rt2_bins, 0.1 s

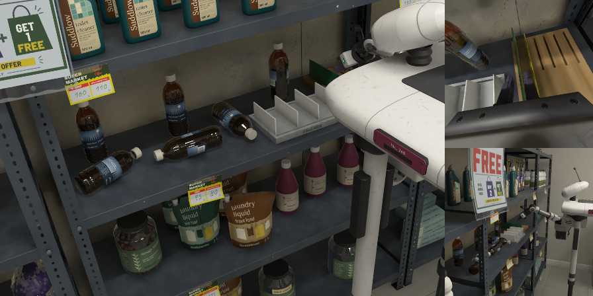R 739 -241 1118, 74 0 -67, 0 -100 1, 21. Base. Camera -581 787 1881, 78 -32 -54, -44 -89 -10

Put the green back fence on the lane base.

0 127 128 119 129 128 128 206 128 128 128
